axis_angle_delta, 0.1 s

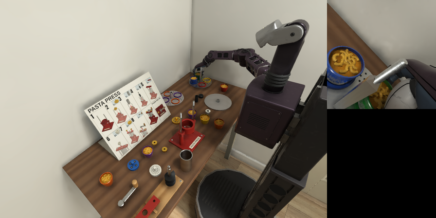R 606 -450 41, 0 0 -100, 99 12 0, 46, tips 12 9 104, 20 68 105, 5 67 105, -9 36 47, -18 35 43. Base. Camera -2 607 739, 53 -54 -65, -76 -65 -8

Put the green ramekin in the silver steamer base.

position: 0.0 0.0 0.0; rotation: -0.07 0.90 0.43 0.1; gripper: 5.3; thumb: 0.0 -0.4 0.0; index: 0.0 0.5 0.0; middle: 0.0 0.4 0.0; ring: 0.0 -0.1 0.0; little: 0.0 0.0 0.0
